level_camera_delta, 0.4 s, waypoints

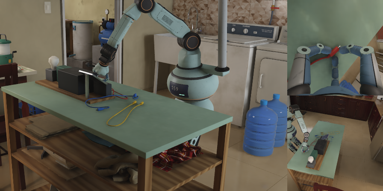R -283 557 2176, -33 85 41, 41 -26 87, 23, tips 0 -19 133, 17 10 133, -17 10 132. Base. Camera 565, 1 28 96, 100 -3 0

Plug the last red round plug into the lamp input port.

R499502501500500500488t500507500i496497500m506496500 B500500500
